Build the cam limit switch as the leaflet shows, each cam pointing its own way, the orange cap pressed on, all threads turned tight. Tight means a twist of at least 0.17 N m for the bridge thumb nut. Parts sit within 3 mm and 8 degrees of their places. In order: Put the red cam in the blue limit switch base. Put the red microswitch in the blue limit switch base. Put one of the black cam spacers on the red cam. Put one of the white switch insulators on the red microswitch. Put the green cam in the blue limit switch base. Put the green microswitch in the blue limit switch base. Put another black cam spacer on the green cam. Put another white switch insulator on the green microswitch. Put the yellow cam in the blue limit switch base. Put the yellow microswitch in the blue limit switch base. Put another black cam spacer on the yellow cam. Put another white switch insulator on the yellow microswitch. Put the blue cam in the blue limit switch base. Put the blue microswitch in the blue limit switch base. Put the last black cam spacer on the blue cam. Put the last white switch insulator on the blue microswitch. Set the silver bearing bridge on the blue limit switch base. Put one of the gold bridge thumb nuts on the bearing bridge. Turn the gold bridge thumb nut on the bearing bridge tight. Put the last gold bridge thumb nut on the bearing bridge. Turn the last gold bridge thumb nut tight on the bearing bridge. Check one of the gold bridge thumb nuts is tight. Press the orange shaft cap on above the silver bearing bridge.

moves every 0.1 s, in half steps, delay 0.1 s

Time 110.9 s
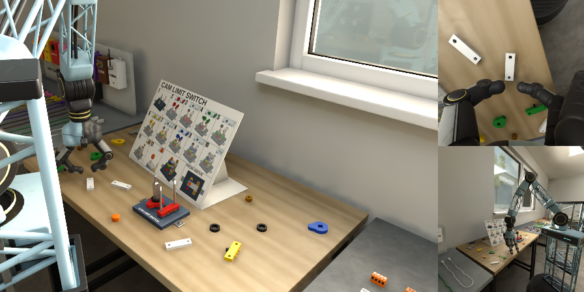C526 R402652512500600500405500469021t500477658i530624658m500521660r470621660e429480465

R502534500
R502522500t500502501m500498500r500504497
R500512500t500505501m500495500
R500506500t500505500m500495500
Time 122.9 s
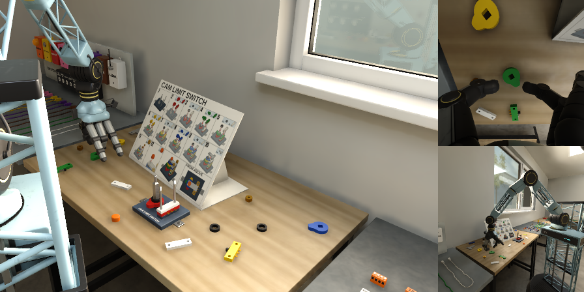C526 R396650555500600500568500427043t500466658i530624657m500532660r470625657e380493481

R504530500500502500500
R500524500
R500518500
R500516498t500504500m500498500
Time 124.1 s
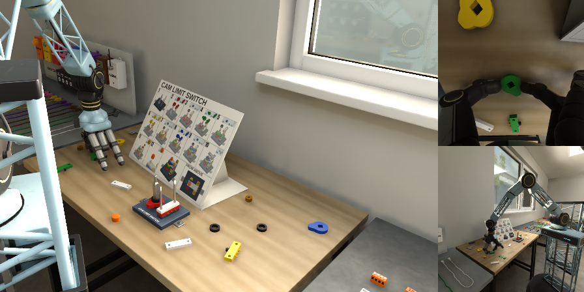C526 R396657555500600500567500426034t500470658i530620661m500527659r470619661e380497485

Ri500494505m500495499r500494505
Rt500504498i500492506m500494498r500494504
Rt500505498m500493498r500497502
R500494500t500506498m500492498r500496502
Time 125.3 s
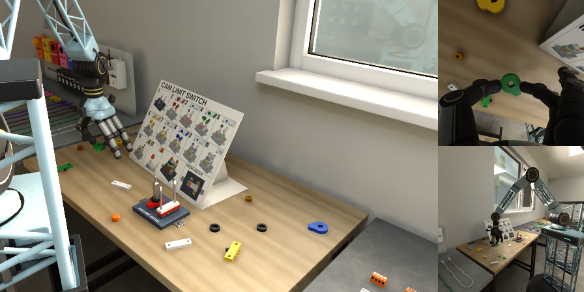C526 R405640542500600501597500474033t500470658i530600675m500527661r470598675e394480470

R552442420498404500500r500498501
R554446423498406500500
R556452425498410500500
R558456425498414500500
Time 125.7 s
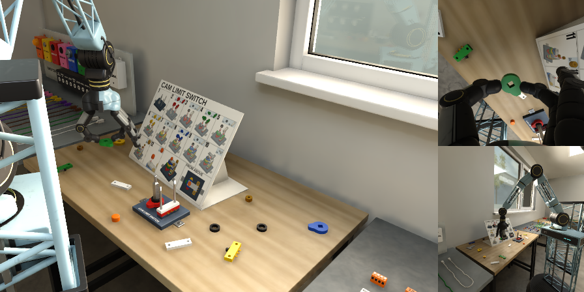C526 R416629526500600501592499539033t500470658i530599675m500527661r470597676e407468454

R560462425498418500500
R562466425498422500500
R562470427498424500500
R563470431498424500500e541476432
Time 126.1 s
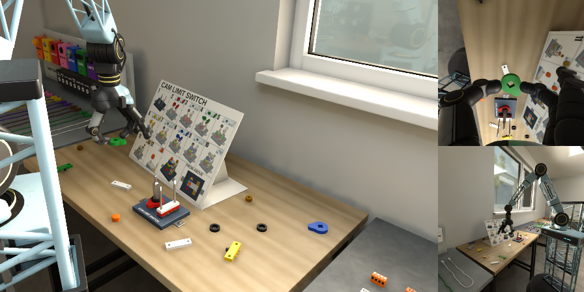C526 R429622511500600501558499582033t500470658i530599675m500527661r470596676e416462439

R563472431498426500500
R565474431498428500500
R563476431498430500500
R561478435498430500500
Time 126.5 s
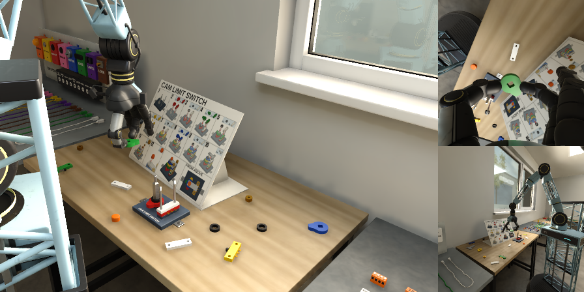C526 R442616498500600501511499599033t500470658i530599675m500527661r470596676e422458426

R559480435498432500500
R557478439498434500500
R553482440500434500500
R547490448500428500500
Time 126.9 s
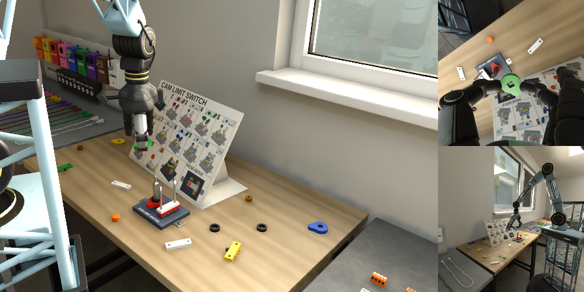C526 R453612486500600500464499593033t500470658i530599675m500527661r470596676e423455416

R542500456498426500500
R532510466498420498500
R523520473500414498500e531506489
R513532481500408500500e542510496
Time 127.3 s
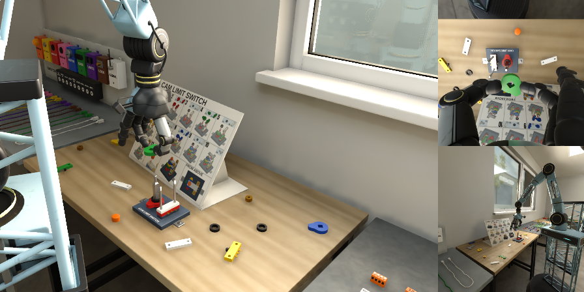C526 R460613479500600500425500566033t500470658i530599675m500527661r470596676e426455412

R507540488498406500500e550516504
R500544496498408500500
R498542498500414498500
R498538496502432500500
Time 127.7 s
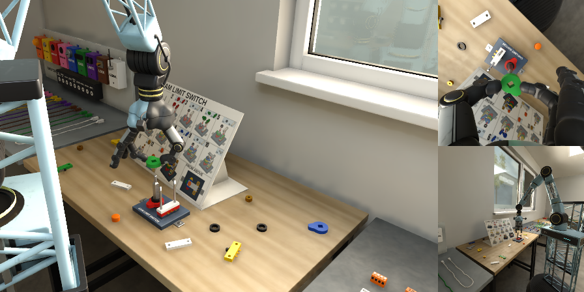C526 R461622477500600499400500501033t500470658i530599675m500527661r470596676e437458413

R498532498500458500500
R500520500500480500500
R500508502
hold
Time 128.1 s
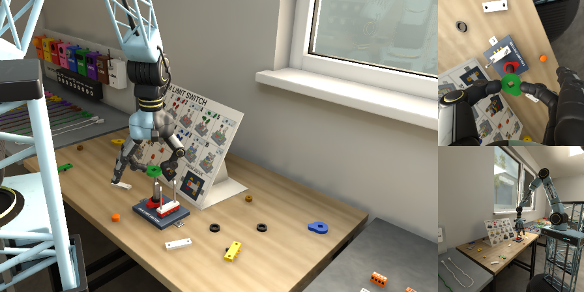C526 R461627476500600500402500480033t500470658i530599675m500527661r470596676e442461415

hold
hold
R502502500498500502500
R504502500496500504500
R504504502
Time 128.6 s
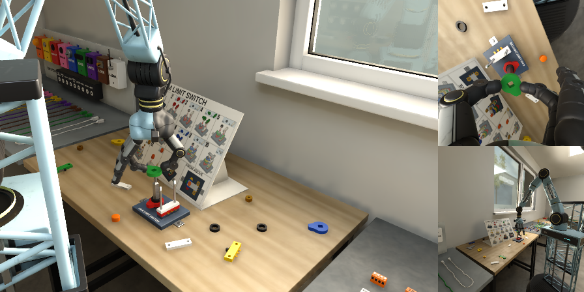C526 R461627476499600499402499481033t500470658i530599675m500527661r470596676e443461416

R502506500
R500512500498500500500
R500518500
R500524500
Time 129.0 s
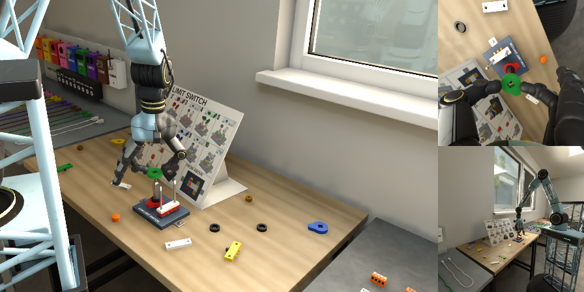C526 R462629476498600497402498481033t500470658i530599675m500527661r470596676e445463418

R498524500
R500524500
R500526500
R500532500
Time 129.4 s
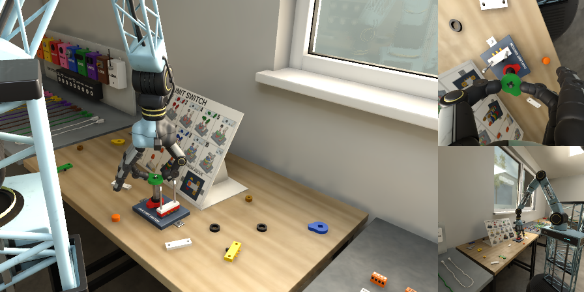C526 R462634476498600497402498481033t500470658i530599675m500527661r470596676e448465421

R500538500
R500544500
R498548500
R498540500
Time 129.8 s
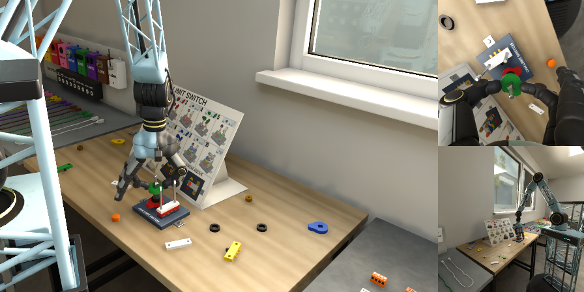C526 R462643477498600497402498481033t500470658i530599675m500527661r470596676e453470428

R500526500t500505498m500492496
Rt500502499m500497499
Rt500499500m500501500
hold
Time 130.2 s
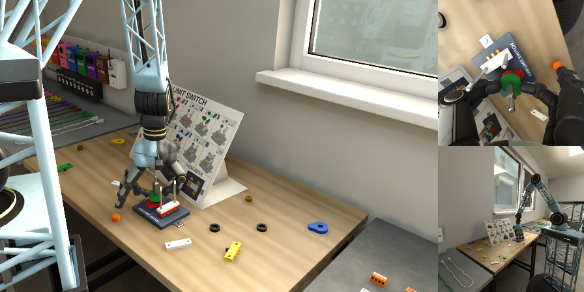C526 R462646477498600497402498481033t500470658i530599675m500527661r470596676e454471431

Rt500498500m500501500
Rt500496500i500510494m500504500r500511494
Rt500496500i500515491m500505500r500517490
Ri500519487r500520487
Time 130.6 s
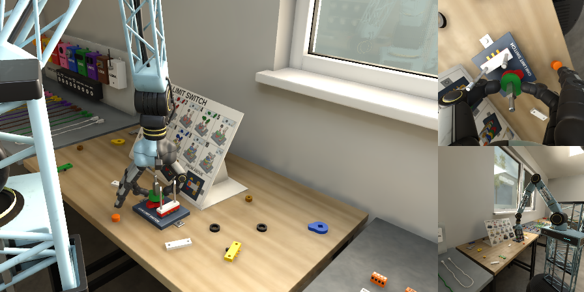C526 R462646477498600497402498481040t500467658i530607670m500530661r470606671e454471431

Ri500513490r500515489
Ri500511491r500511491
R500492500r500507494
R500480500m500500499r500505496
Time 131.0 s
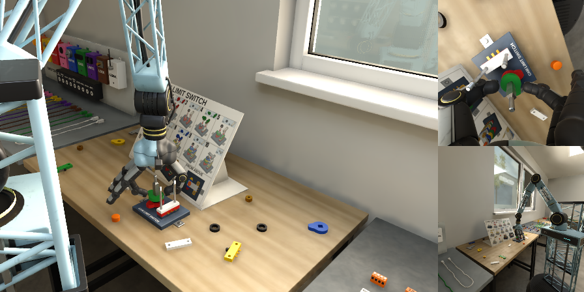C526 R462646477498600497402498481043t500466658i530622659m500532661r470622659e454471431

R500460498i500502498
R498438498
R498422500
R498416500
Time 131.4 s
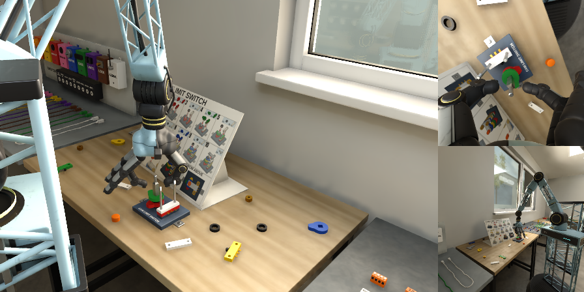C526 R462635476499600497402498481043t500466658i530624657m500532660r470625657e448465422

R488430507500516500500t500505500m500497500
R467452520500544500500t500506500m500493500
R444480531500568500500t500506500m500490500
R436502537500578500500t500504500m500495500
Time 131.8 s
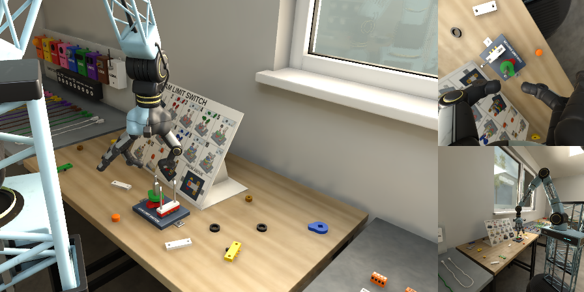C526 R456624480499600498400499507032t500470658i530624657m500526660r470625657e438460418

R436514535500582500500t500503500m500495500
R438518533500580500500
R438516533502578500500t500503499
R438516533502576500500t500504499
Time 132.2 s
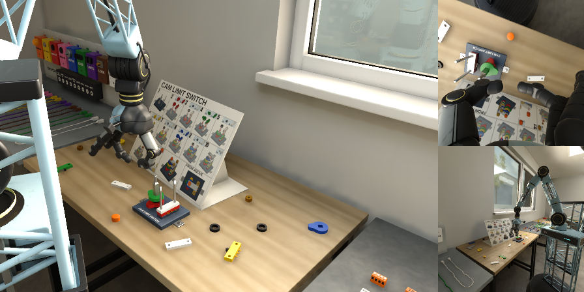C526 R443627486498600499419499559025t500473658i530624657m500522660r470625657e430460427

R440516533502576500500t500500499i500499501m500498499r500499501
R442516533500576500500t500499500i500501500m500500501r500500499
R442516533500574500500t500499500m500499500r500500499
R442514531500572500500t500503499i500497502m500496498r500498502
